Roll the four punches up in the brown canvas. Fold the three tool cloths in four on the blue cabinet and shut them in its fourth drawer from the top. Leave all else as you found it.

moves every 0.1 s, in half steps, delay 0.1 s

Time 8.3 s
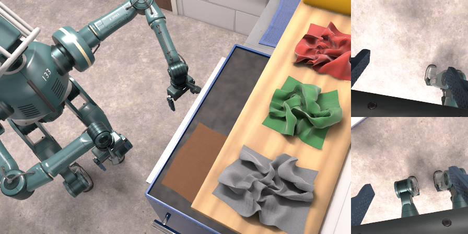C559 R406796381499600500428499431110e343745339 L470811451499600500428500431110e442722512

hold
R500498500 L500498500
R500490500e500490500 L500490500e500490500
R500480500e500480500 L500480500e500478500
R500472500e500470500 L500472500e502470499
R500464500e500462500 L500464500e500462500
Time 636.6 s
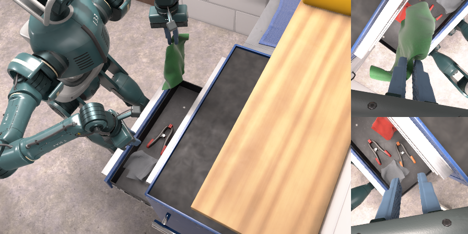C559 R443728366528594518553500415025e357697341 L474703437499600498400500510010e475670508

R516494491 L506474475503512498500e479476468
R509498495 L505488488
hold
L500500500
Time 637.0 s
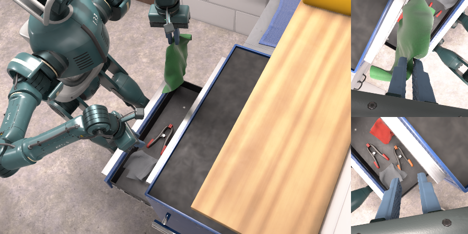C559 R446727364529594518552500415025e358697341 L475698432500600500402500517010e472667503

hold
hold
hold
hold
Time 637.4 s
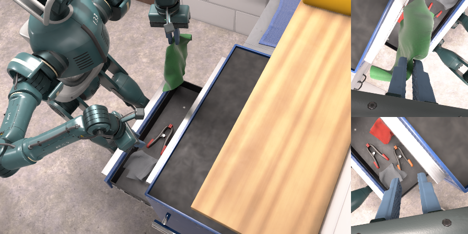C559 R446727364529594518552500415025e358697341 L475698432500600500402500517010e472667503

hold
hold
hold
hold
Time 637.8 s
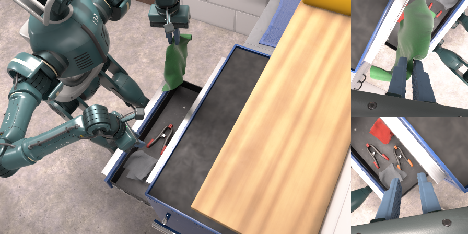C559 R446727364529594518552500415025e358697341 L475698432500600500402500517010e472667503

hold
hold
hold
hold
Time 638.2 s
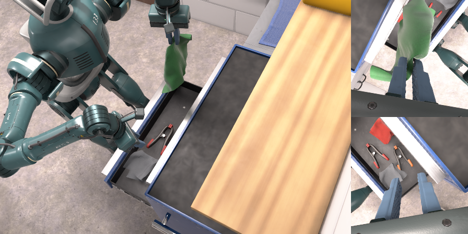C559 R446727364529594518552500415025e358697341 L475698432500600500402500517010e472667503

hold
hold
hold
hold
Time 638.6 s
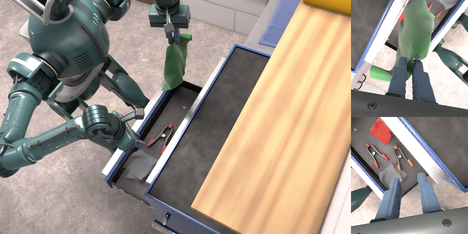C559 R446727364529594518552500415025e358697341 L475698432500600500402500517010e472667503

hold
hold
hold
hold
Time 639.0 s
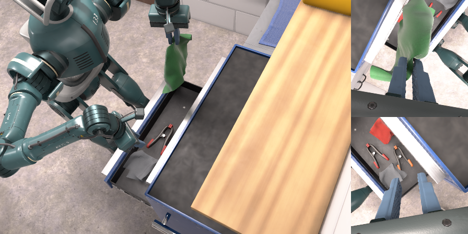C559 R446727364529594518552500415025e358697341 L475698432500600500402500517010e472667503

hold
hold
hold
hold
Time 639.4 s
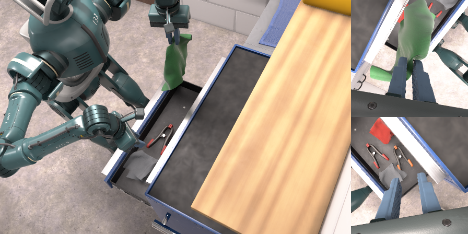C559 R446727364529594518552500415025e358697341 L475698432500600500402500517010e472667503

hold
hold
hold
hold
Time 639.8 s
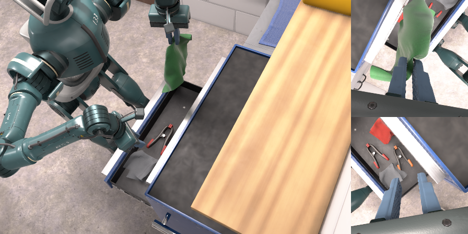C559 R446727364529594518552500415025e358697341 L475698432500600500402500517010e472667503

hold
L505496493499502498500
L512490481498504497500
L519486468496504493500
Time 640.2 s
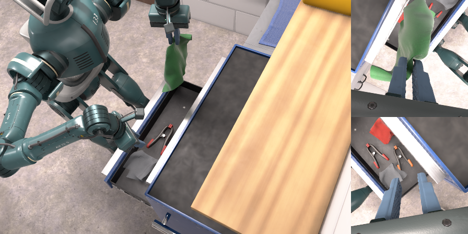C559 R446727365529594518552500415025e358697341 L476697431501600499402501518010e472667502

L526486462495506491500
L530486460497506490500
L531488461497506490500
L532492463494506490500
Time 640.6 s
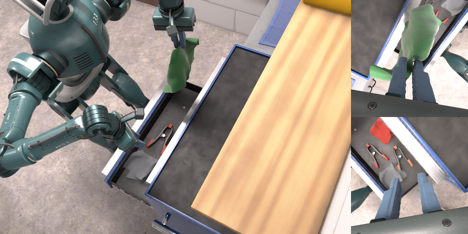C559 R446727364529594518552500415025e358697341 L482694423507600497403507522010e469667493

L535494465494506490500
L538496466491506489500e489500477
L540500465488506488500e493502481
L543500466488504488500e495506484
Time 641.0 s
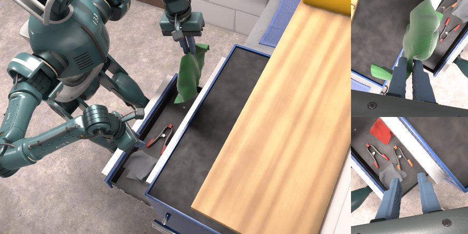C559 R445727364529594518552500415025e358697341 L490693415514599490405516526010e467667488

L545502467488504488500
L545502467487504486500
L542504469487504486500
L538506473487506486500
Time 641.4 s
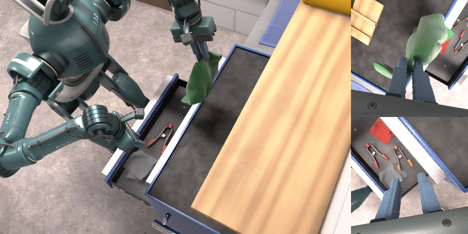C559 R446727364529594518552500415025e358697341 L499694407523596481408528528010e467670484

L534510478486506485500
L530522480484506481500
L527536482482506481500
L526542485482506481500e528514544
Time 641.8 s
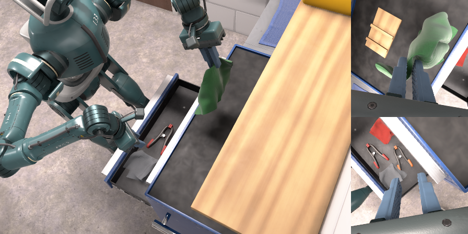C559 R445727365529594518552500415025e358697341 L506698402534589470414542528010e472673490

L526542485484506481500e522514538
L523540484485506483500e520518526
L525538483487504486500e516520516
L528536484490502487500
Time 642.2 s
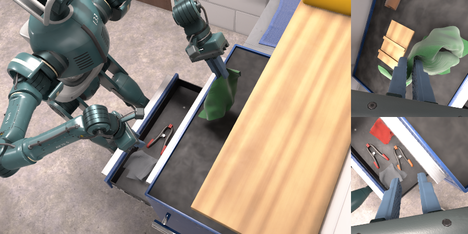C559 R445727364529594518552500415025e358697341 L512707399544579458422557526010e476677495

L528534484489500485500
L530536485489500485500
L530534485490502487500
L528536484492502491500
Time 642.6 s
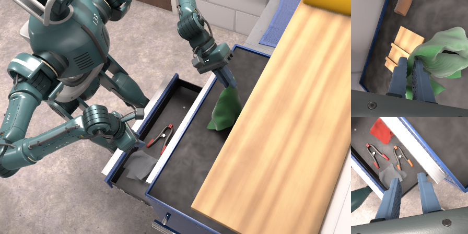C559 R445727364529594518552500415025e358697341 L518715395551571451428566522010e479681496

L526534485494502494500
L528536484495502496500
L528536484495502496500
L528536484495502496500
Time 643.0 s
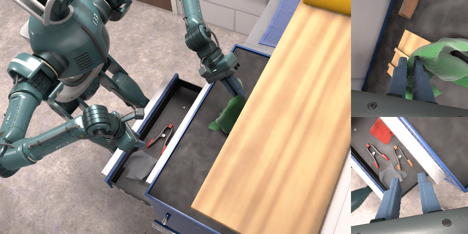C559 R445727365529594518552500415025e358697341 L524723391553566447432571520010e481687494

L526534485495502496500e504518486
L522526487
L516518491498500497500
L507510496
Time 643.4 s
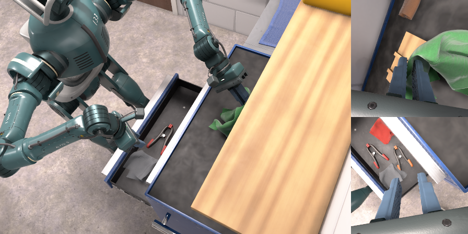C559 R446727364529594518552500415025e358697341 L530730388554563445434573518010e481691491

hold
hold
hold
hold
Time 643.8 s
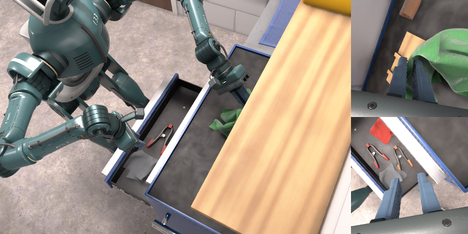C559 R445727365529594518552500415025e358697341 L530730388555563445435573518010e481691491

hold
R513502506501500497500
R527504514
R542508524501500497500
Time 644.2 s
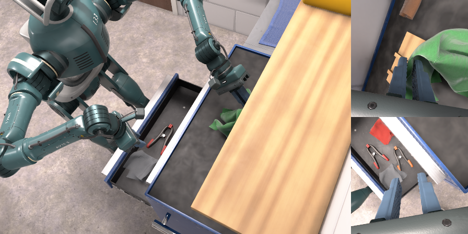C559 R447727365530594518552500415025e360697341 L530730388555563445435573518010e481691491

R554510529502502496500
R558514529504502495500
R558516529502502496500
R557516530502502496500e546496512
